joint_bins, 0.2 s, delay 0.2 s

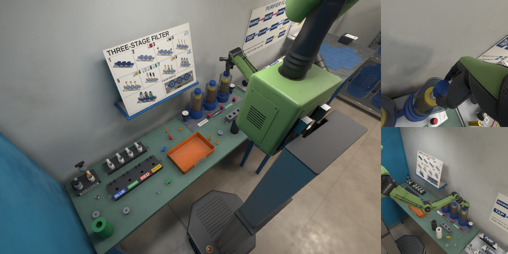R joints 35 23 62 -66 32, 640 -421 232, 0 0 -100, 76 -64 0, 22, tips 15 22 124, 16 73 125, 6 44 63, -10 42 56. Torso joints 936. Base. Camera -144 458 1010, 51 -39 -77, -57 -82 3

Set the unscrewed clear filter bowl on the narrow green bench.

134 130 143 106 129 17 128 128 128 128 128 128 128 128 128 128 128 128 128 128 128 128
